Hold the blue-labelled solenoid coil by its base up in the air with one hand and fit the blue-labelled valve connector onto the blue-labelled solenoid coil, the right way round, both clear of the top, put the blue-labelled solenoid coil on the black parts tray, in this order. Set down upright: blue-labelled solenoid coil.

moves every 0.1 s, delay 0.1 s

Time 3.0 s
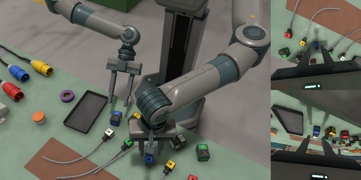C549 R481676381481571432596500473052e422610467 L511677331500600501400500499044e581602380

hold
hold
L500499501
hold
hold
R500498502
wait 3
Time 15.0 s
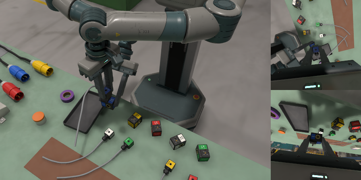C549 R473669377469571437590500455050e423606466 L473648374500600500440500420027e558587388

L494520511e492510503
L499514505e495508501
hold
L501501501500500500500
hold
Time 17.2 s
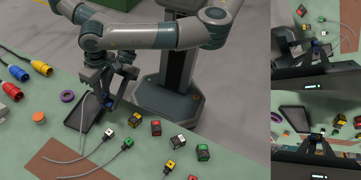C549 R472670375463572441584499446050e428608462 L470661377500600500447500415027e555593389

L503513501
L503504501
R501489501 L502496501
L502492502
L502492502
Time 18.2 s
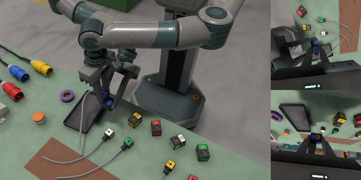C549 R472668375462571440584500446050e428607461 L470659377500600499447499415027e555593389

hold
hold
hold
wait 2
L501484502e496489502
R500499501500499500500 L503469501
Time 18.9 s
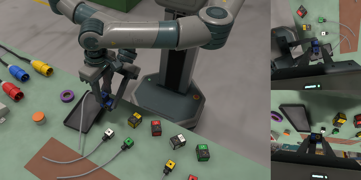C549 R472668375462571441584500446050e428607461 L470659377500600499447499415042e555593389

R493500504500495500500 L512455498
R484501508500490501500 L525452496
R475502511499484501500 L540455492
R469503513499480501500 L548461490
R466504515500478500500 L546469490
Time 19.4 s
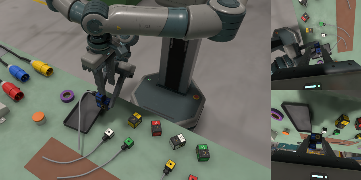C549 R468669377467571437589500453050e422606467 L476644376500600499447499416042e561584387

R465504515500477500500 L538477491e531487490
R465506516500477500500 L524486495e517491495
R466510516499478500500 Le506496498
R472524513499482500500
R480539510500487500500 L502499501
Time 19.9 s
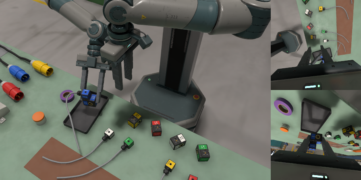C549 R454672382488570430599500484050e406603490 L490635373500600499447499415042e574579382

R490546506
R497542503
R500529502500499501500
R502516501
R501506501
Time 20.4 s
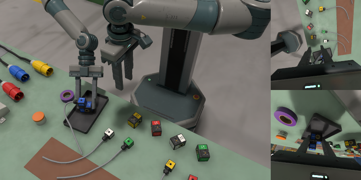C549 R448688384496571429600500495050e403611497 L490635372500600499447499415042e574579382

hold
hold
hold
R501499501500500500516
hold
hold
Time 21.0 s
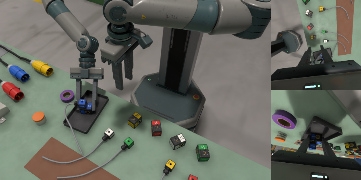C549 R448690385496570429600501495055e404612497 L490635373500600499447499415042e574579382

hold
R502494505
R502486514
R502475524
R502467533
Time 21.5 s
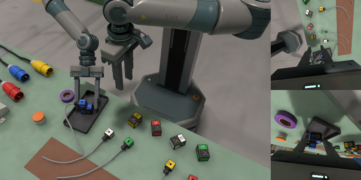C549 R448688387496570429600501495066e403612498 L490635372500600499447499415042e574579382

R503460536e487476526
R503455533e488470524
R503451529
R503448524
R503451520
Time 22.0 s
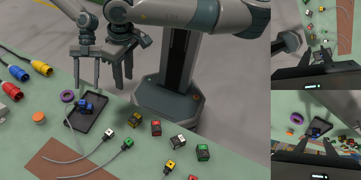C549 R449671400496570429600501495066e398602508 L490635373500600499447499415042e574579382

R502458515
R502470511
hold
hold
hold
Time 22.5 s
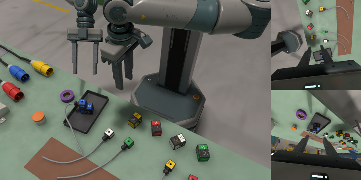C549 R449657405496570429600500495066e396593514 L490635373500600499447499415042e574579382

hold
hold
hold
hold
hold
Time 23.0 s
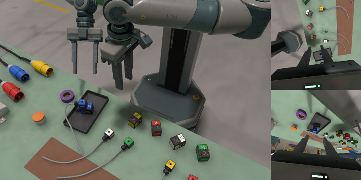C549 R449657405496570429600500495066e396593514 L490635373500600499447499415042e574579382

hold
hold
hold
hold
hold
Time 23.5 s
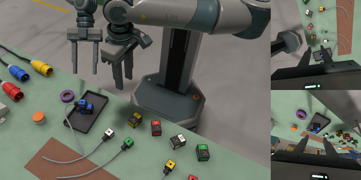C549 R449657405496570429600500495066e396593514 L490635373500600499447499415042e574579382

done
